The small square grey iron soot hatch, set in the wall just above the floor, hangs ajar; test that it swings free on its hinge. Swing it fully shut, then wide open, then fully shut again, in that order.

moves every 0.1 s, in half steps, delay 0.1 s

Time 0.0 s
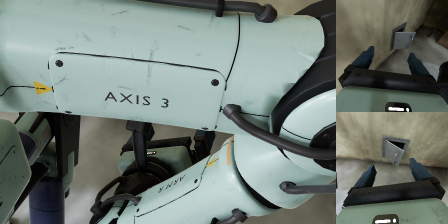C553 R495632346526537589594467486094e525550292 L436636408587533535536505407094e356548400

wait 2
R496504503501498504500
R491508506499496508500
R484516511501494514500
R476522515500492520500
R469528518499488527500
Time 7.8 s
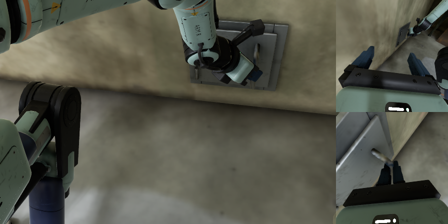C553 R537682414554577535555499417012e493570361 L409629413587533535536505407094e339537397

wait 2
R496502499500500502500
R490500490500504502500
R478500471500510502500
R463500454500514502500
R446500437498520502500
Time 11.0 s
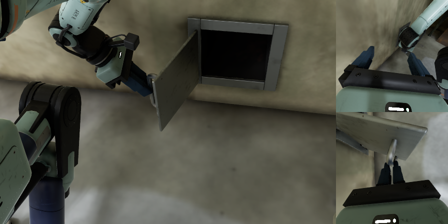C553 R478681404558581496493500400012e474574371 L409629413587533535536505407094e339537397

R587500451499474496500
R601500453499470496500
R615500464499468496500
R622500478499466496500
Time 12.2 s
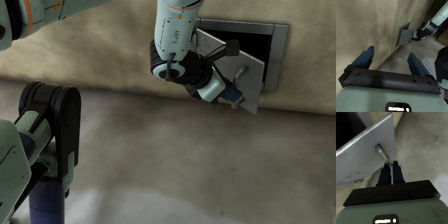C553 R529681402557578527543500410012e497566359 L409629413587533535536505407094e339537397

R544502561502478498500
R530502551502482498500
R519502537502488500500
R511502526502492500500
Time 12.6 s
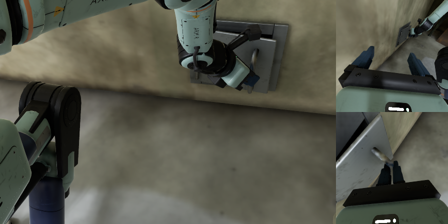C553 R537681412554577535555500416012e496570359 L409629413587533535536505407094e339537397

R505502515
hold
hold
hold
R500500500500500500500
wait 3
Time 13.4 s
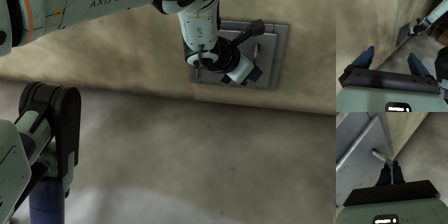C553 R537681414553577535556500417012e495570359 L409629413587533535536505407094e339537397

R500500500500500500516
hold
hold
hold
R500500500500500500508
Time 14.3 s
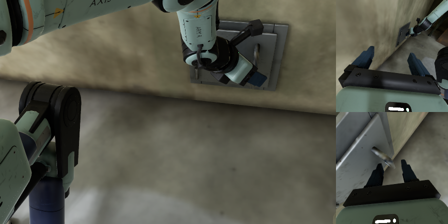C553 R535680413553577536556500417060e497567359 L409629413587533535536505407094e339537397

R416452432
R411450423e539438479
R421456423
R437466432e533472471
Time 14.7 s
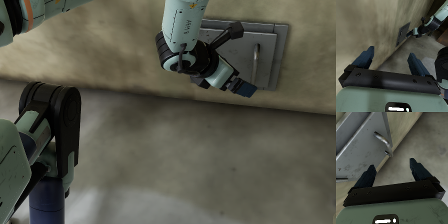C553 R522673402553577536556500417094e502557357 L409629413587533535536505407094e339537397

R459478455e523484480
R479488475
R492496491
hold
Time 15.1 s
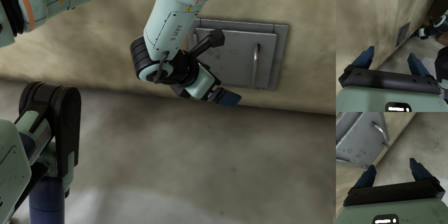C553 R516669395553577536556500417094e505555354 L409630413587533535536505407094e339537397

hold
hold
hold
hold
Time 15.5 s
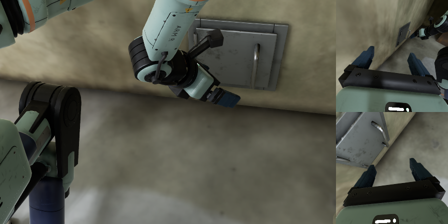C553 R516669395553577536556500417094e505555354 L409629413587533535536505407094e339537397

hold
hold
hold
hold
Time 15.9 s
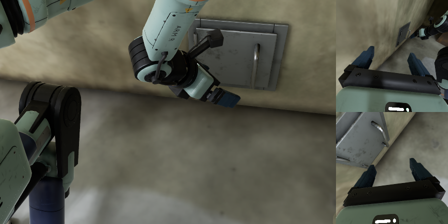C553 R516669395553577536556500417094e505555354 L409629413587533535536505407094e339537397

done
